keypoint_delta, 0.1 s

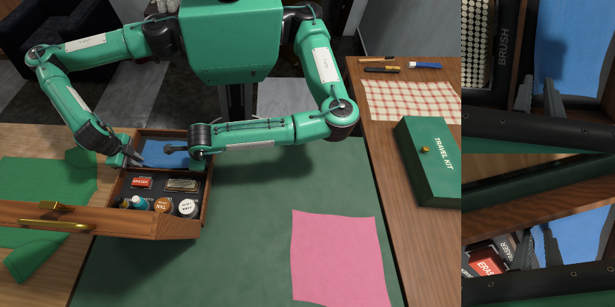R -380 737 471, 29 95 14, 10 -17 98, 16. L -163 734 451, -22 95 20, 10 -19 98, 16. Base. Camera 767, -5 83 56, 100 6 0

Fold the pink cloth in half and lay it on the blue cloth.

R506479496 L507479497498500497498500497 B500500500
